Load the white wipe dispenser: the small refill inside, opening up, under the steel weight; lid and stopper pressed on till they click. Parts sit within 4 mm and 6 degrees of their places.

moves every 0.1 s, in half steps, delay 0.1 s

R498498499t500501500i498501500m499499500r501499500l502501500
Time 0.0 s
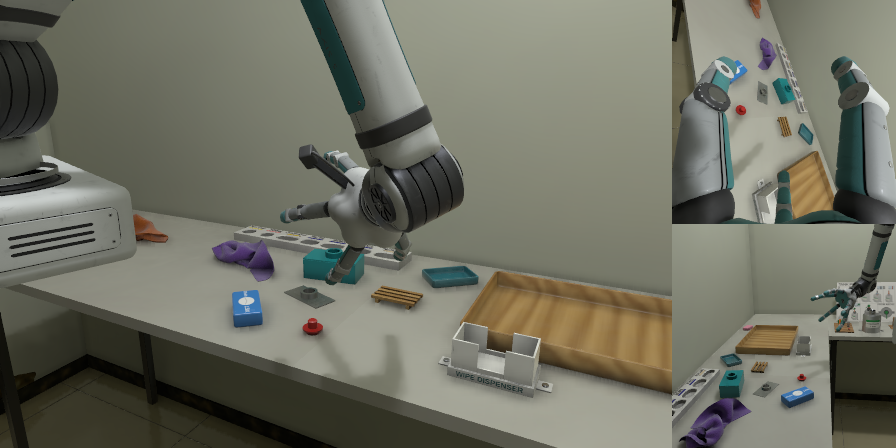C516 R509550419477537590597508522158t500410647i585472647m553573647r447573647l415472647e475438369

Rt500504500m496494501r504494501
Ri497501500m487482506r513482506l503501500
Rt500505501i496501500m487482505r513482505l504501500
Rt500507501m487482504r513482504
Rt500507501m487482502r513482502
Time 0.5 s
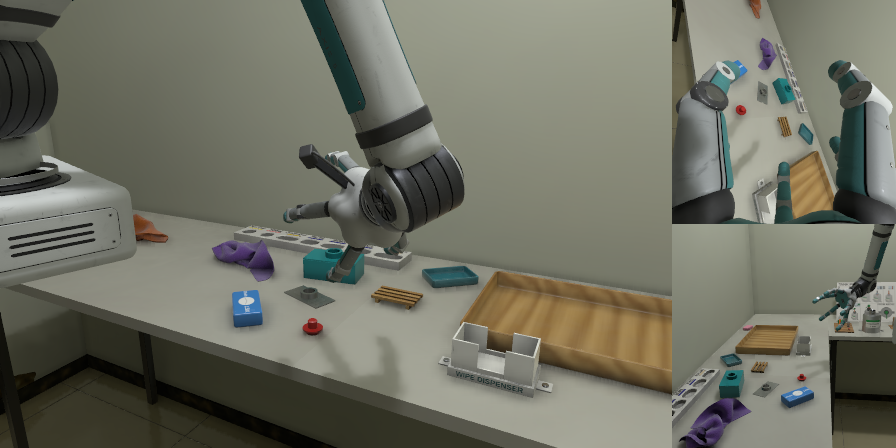C516 R509550419477537590597508522130t500416647i580474647m540555652r460555652l420474647e475438369

Rt500506500m487482500r513482500
Rt500507500m487482499r513482499
Rt500508499m487482497r513482497
Rt500510499m489484497r511484497
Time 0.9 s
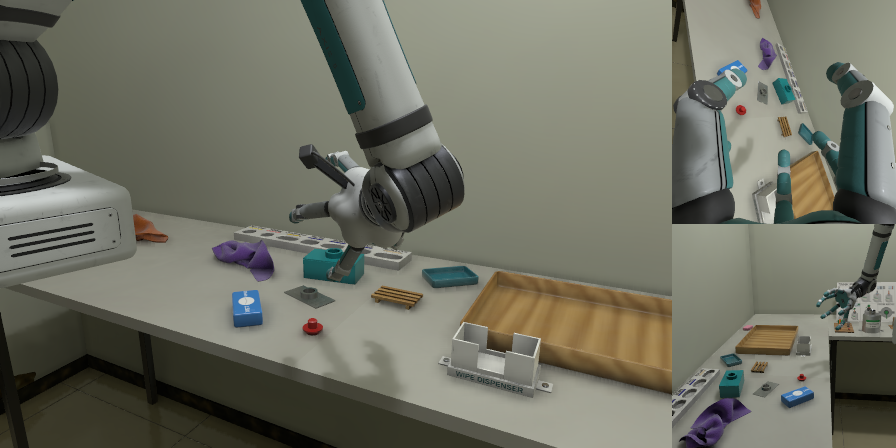C516 R509550419477537590597508522090t500426648i580474647m525534651r475534651l420474647e475438369

Rt500509499m490486497r510486497
Rm491487497r509487497
Rm492489497r508489497
hold
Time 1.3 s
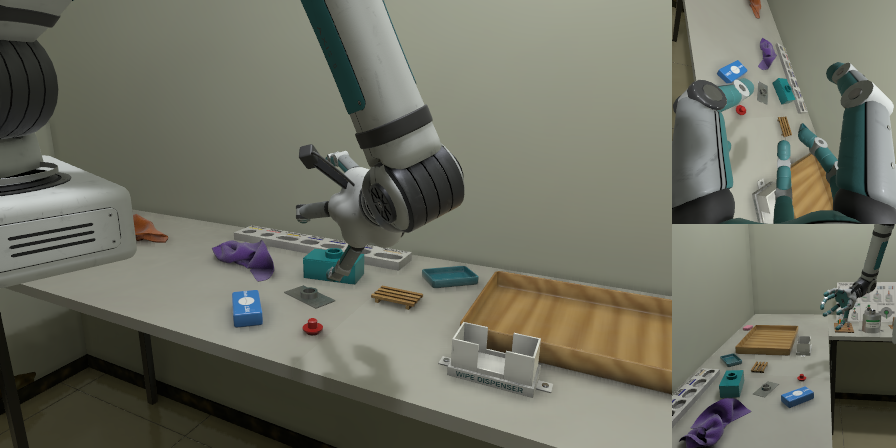C516 R509550419477537590597508522058t500435647i580474647m514518648r486518648l420474647e475438369

hold
hold
R496498500
hold
hold
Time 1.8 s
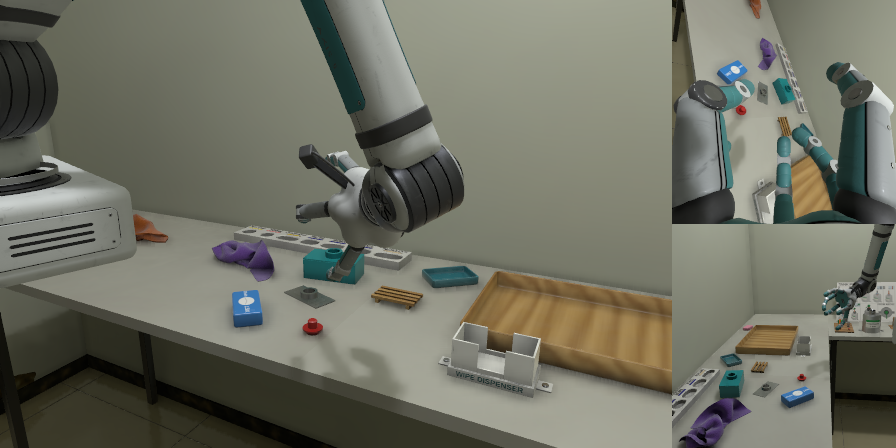C516 R509550419477537590597508522052t500435647i580474647m511515647r489515647l420474647e474438369

R497498501
R489504510499496502500
R482512522496492502500
R476518532491486504500
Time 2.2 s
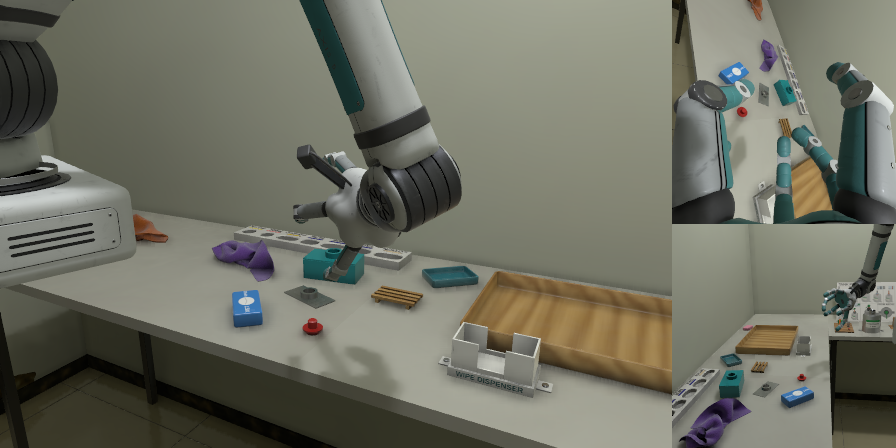C516 R506552422473538588596510526052t500435647i580474647m511515647r489515647l420474647e475439370

R470522541485480502500
R470520541478476498500
R473518537473476498500
R474518535472478497500
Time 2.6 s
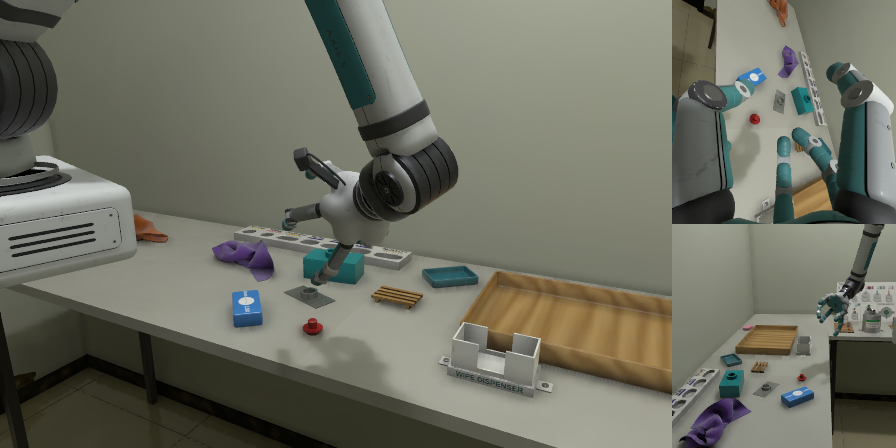C516 R501557430460550576591514538052t500435647i580474647m511515647r489515647l420474647e474437379

R473518537471480494500
R473516537469480493500
R473518537469482493500
R471520539469484493500
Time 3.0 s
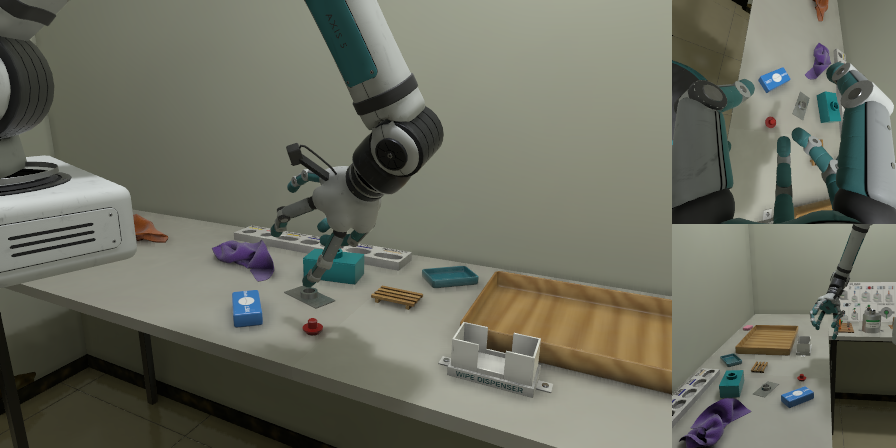C516 R494563438452570554585521548052t500435647i580474647m511515647r489515647l420474647e469435389

R470520541467484492500
R469520539469486490500
R468522541469488486500
R467522543470490484500
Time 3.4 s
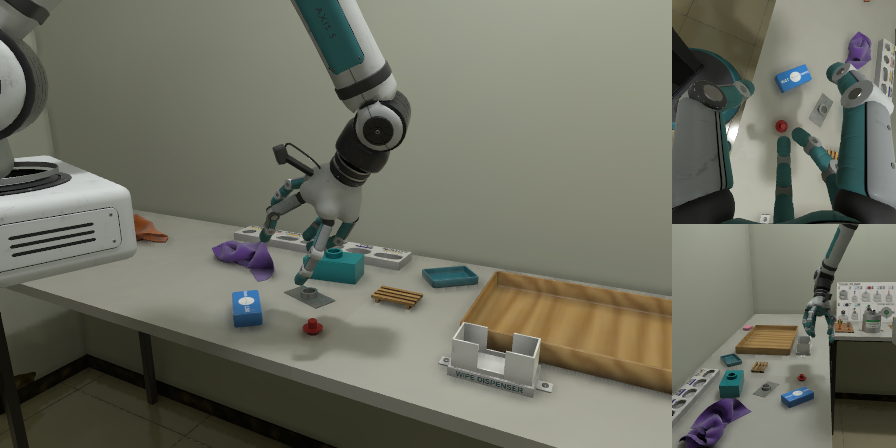C516 R488567446454582533582526551052t500435647i580474647m511515647r489515647l420474647e464433400

R465524546469492481500
R462526547470496479500
R459528548474500477500
R461528549477504476500
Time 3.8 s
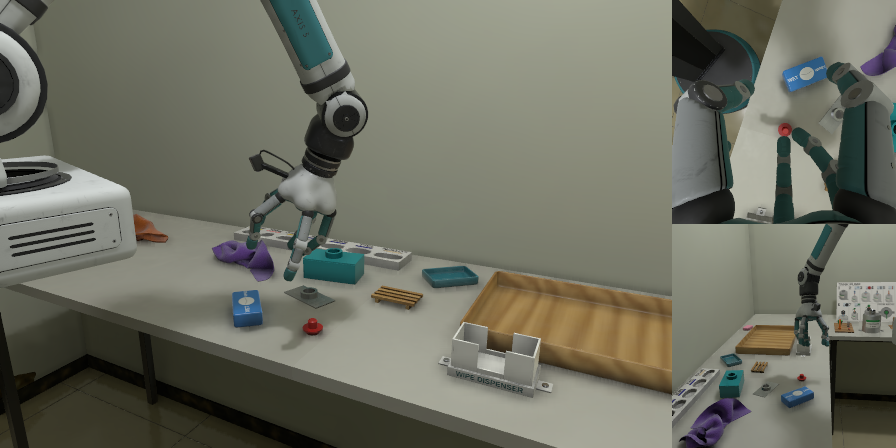C516 R481574456467594512584524548052t500435647i580474647m511515647r489515647l420474647e456432411

R461528549480508476500
R463528545485512474500
R463530541491514476500
R465532537495516478500
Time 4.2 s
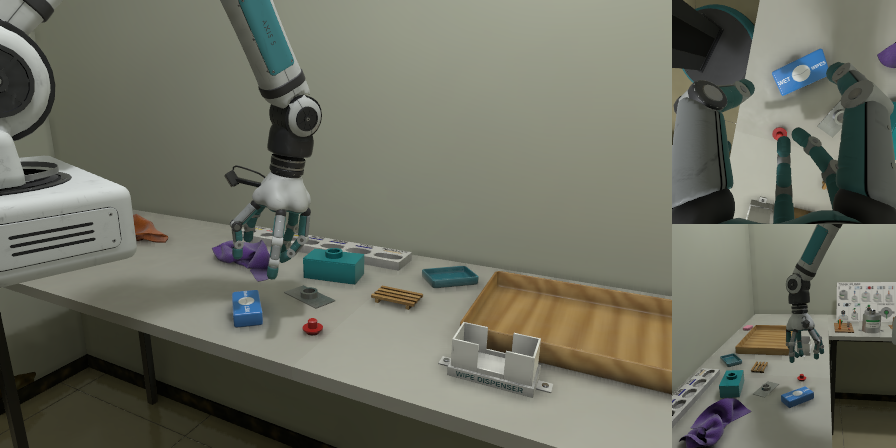C516 R472582468487599501592511538052t500435647i580474647m511515647r489515647l420474647e448434421

R468534537497518482500
R469538535500520484500
R472544534502520485500
R476550528501514491500
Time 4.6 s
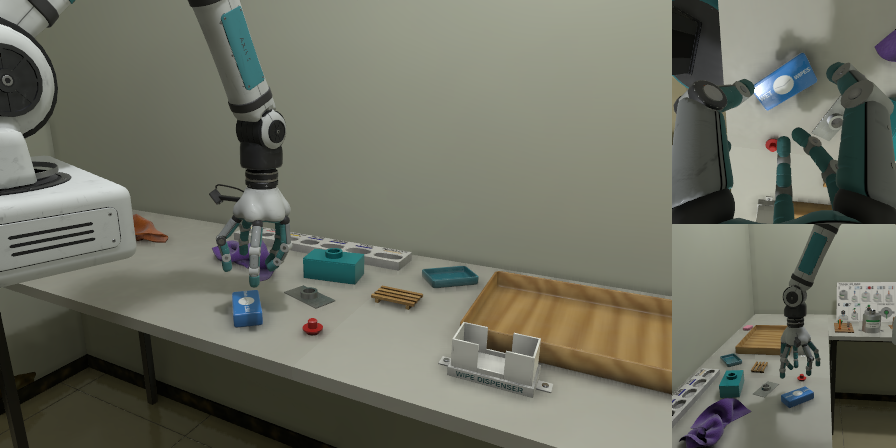C516 R467590475499600502597501526052t500435647i580474647m511515647r489515647l420474647e443438430

R481552519499508497500
R491544511498504499500
R495532504
R498514499500500500500
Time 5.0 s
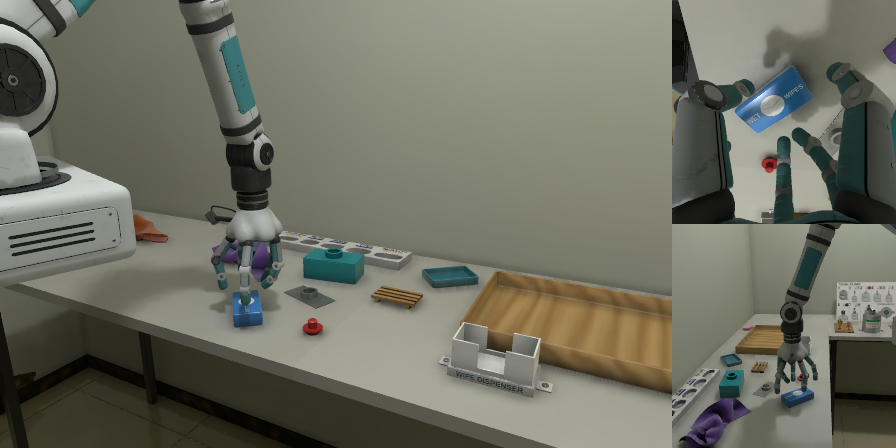C516 R464600479500600500598500522052t500435647i580474647m511515647r489515647l420474647e444446438

R499502497
hold
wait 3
R503498495
hold
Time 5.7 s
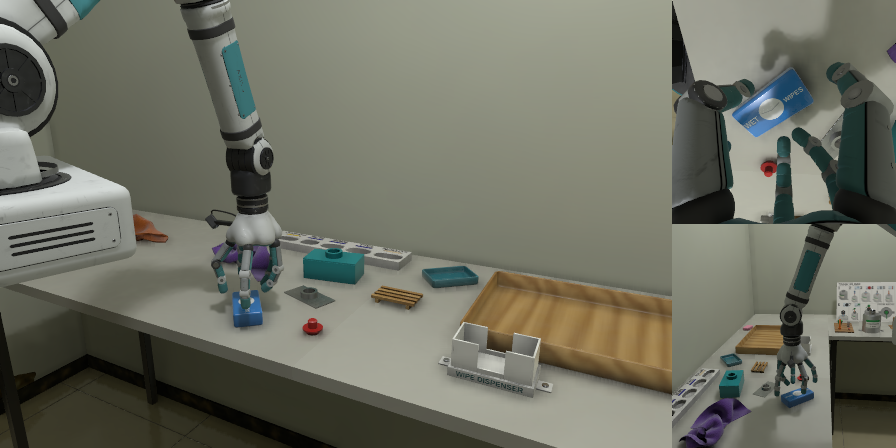C516 R464600478500600500598500522052t500435647i580474647m511515647r489515647l420474647e444446438

hold
hold
R499510494
R501524491
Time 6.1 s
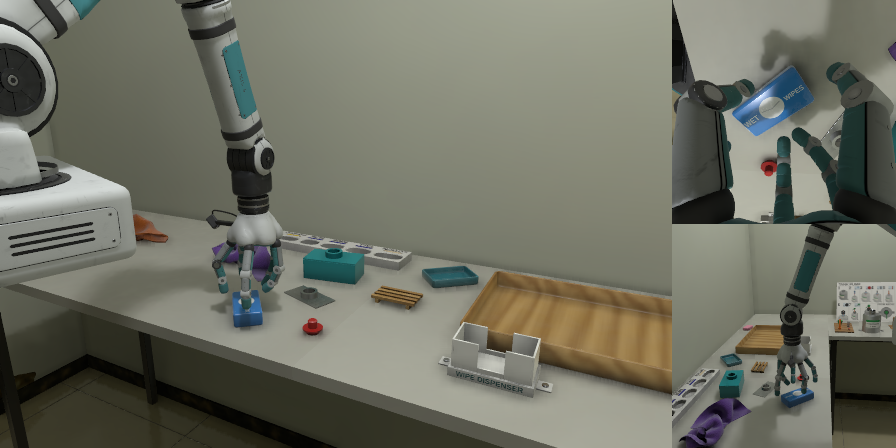C516 R464601478500600500598500522052t500435647i580474647m511515647r489515647l420474647e445447438

R502532492
R500534496
R499528497500500500500
R499520497
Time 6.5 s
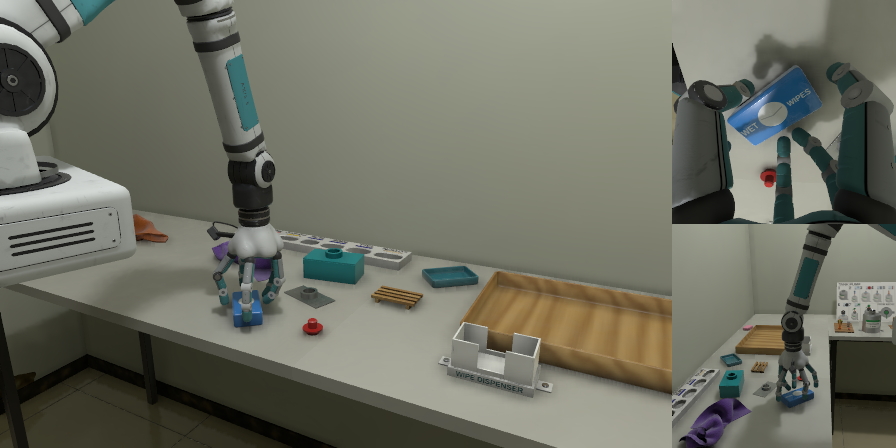C516 R465608477500600500598500522052t500435647i580474647m511515647r489515647l420474647e447452442

hold
hold
hold
hold
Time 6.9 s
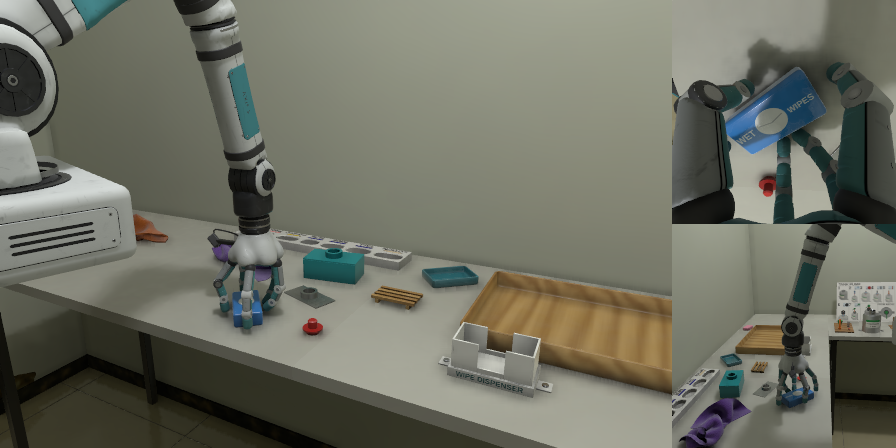C516 R465610477500600500598500522052t500435647i580474647m511515647r489515647l420474647e447453442

Rt500510500m498498500r502498500
hold
Rt500510500
Rt500506500m499498500r501498500
Rt500506500m499498500r501498500
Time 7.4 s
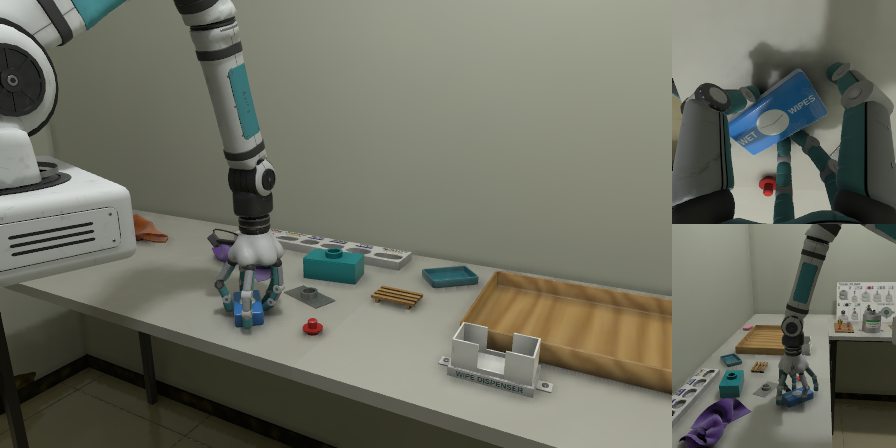C516 R465610477500600500598500522042t500445647i580474647m509513647r491513647l420474647e447453442

Rt500507499
Rt500509499
Rm499497500r501497500
Rt500509499m500497500r500497500
hold
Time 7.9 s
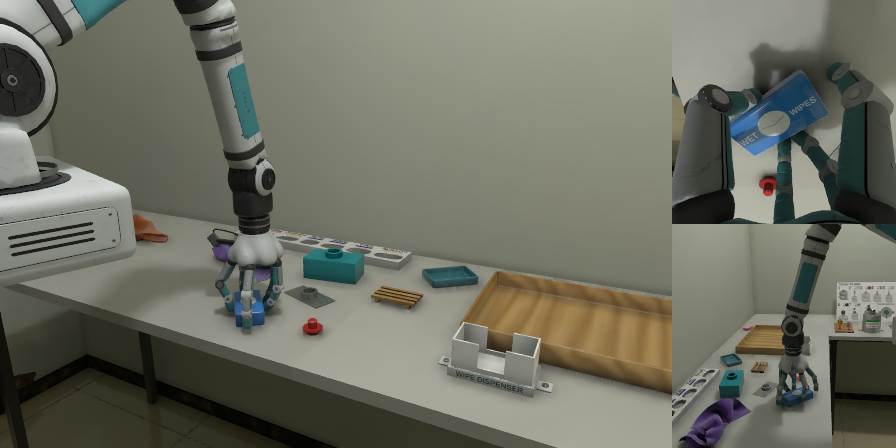C516 R465610477500600500598500522042t500447647i580474647m509514648r491514648l420474647e447453442

hold
R501486498
R501470498
R499450497
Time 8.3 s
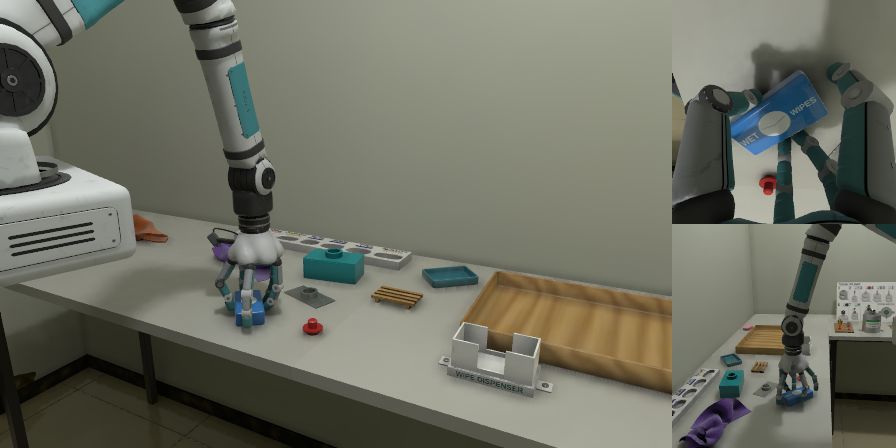C516 R465608477500600500598500522042t500447647i580474647m509514649r491514649l420474647e446451441

R500434496500498500500
R512422491500494500500
R529424483500490500500
R556444471500484500500
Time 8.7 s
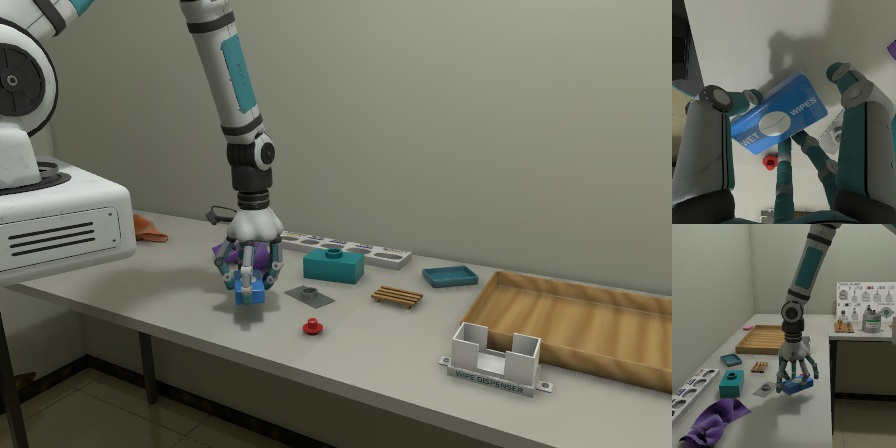C516 R467593476500600500597500525042t500447647i580474647m509514649r491514649l420474647e444440432

R579470459499480502500
R591486455500478500500
R595496453500476500500
R593498452500476500500
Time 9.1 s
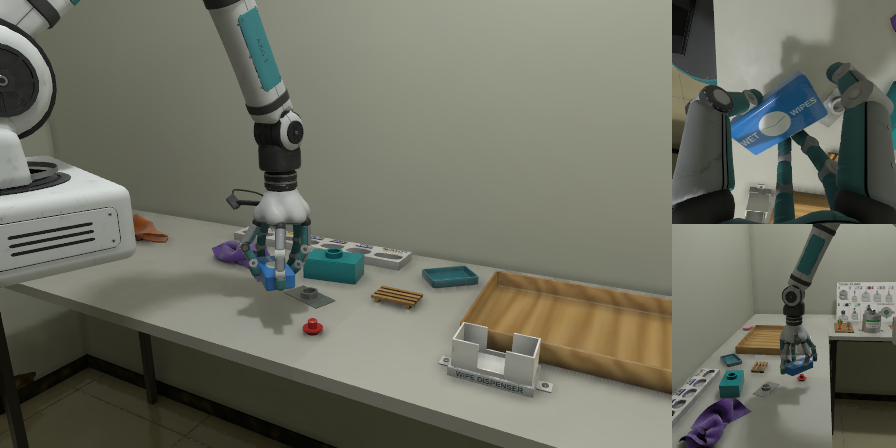C516 R486588467500600500591500542042t500447647i580474647m509514649r491514649l420474647e453439424

R593498452500476500500
R593498452499476497500
R594498450499476497500
R593498452501476498500
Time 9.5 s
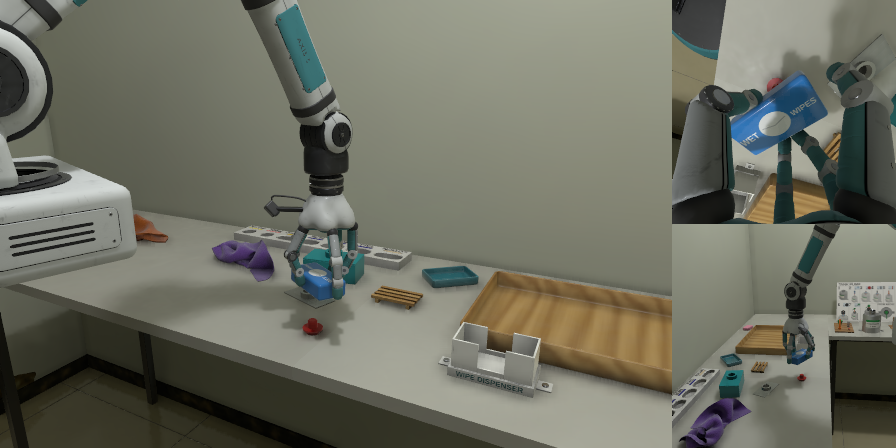C516 R507588456500600500581500558042t500447647i580474647m509514649r491514649l420474647e463441418

R595498453500478500500
R595498453498476499500
R595498453499476497500
R593498452501476498500
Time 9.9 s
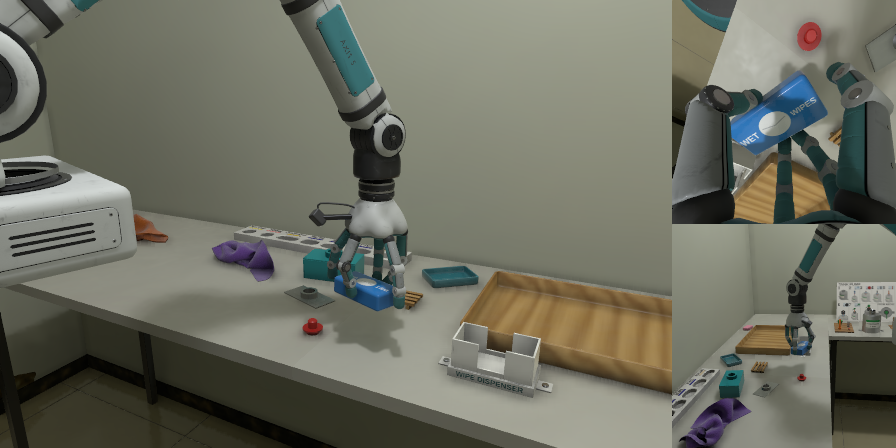C516 R528588446500600500570500572042t500447647i580474647m509514649r491514649l420474647e472446412

R593498452500476500500
R593498452501476498500
R592498453501478498500
R589498454499480497500
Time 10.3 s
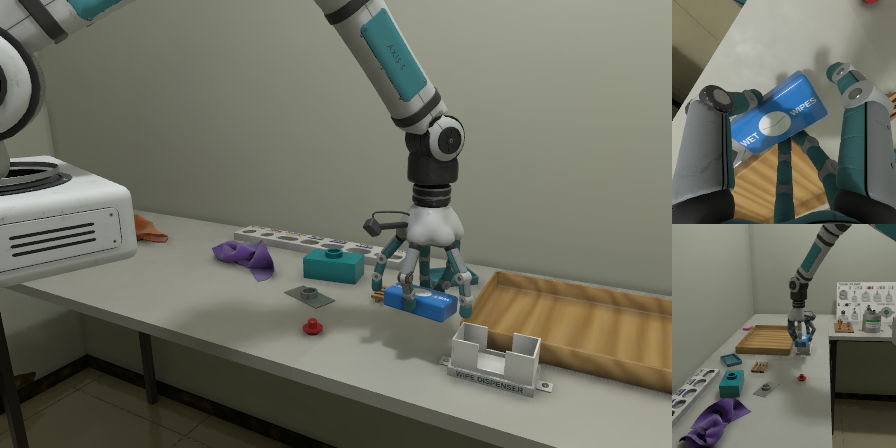C516 R549588436500600501556499583042t500447647i580474647m509514649r491514649l420474647e482454406

R585498456498484499500
R572500462500490500500
R558504470501494498500
R538510481
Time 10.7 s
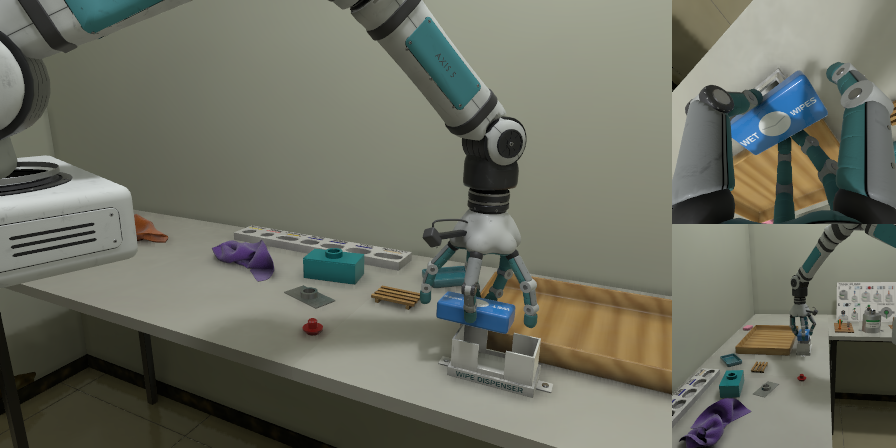C516 R565588428500600501548499588042t500447647i580474647m509514649r491514649l420474647e489463402

R519514488
R506510494498500499500
hold
hold
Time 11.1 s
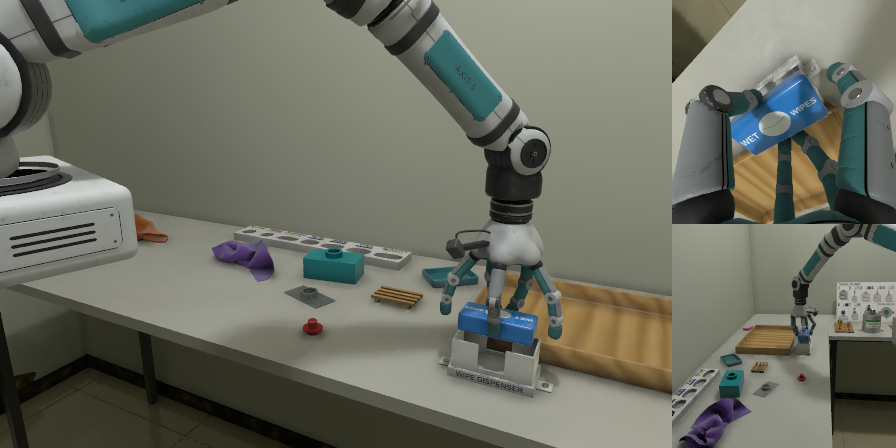C516 R568591426500600500548500588042t500447647i580474647m509514649r491514649l420474647e491466401

hold
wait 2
R497496501
R496496502
hold
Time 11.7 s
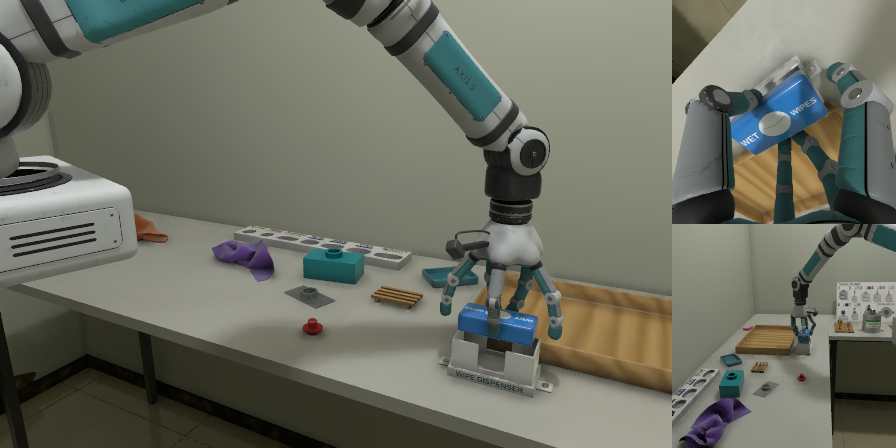C516 R568590427500600500548500588042t500447647i580474647m509514649r491514649l420474647e491466401

hold
hold
R499504497504500498500
R500510496507500497500
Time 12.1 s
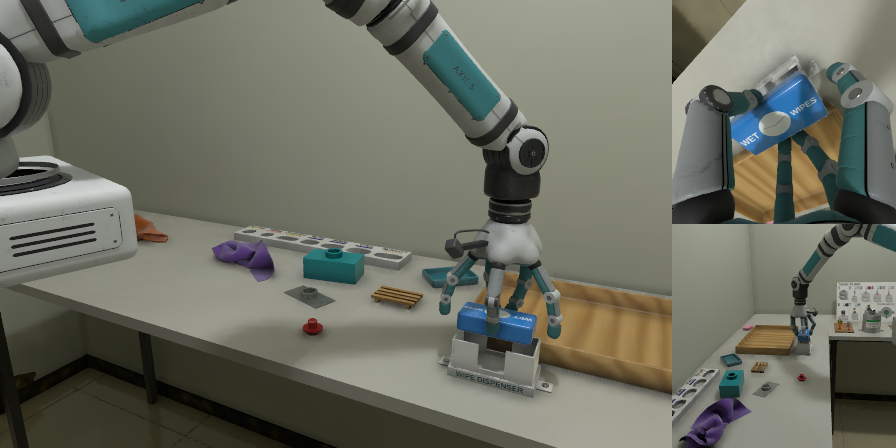C516 R568591427501600502548498588042t500447647i580474647m509514649r491514649l420474647e491466401

R500516496504500498500
R499520497
R498526499
R498532499
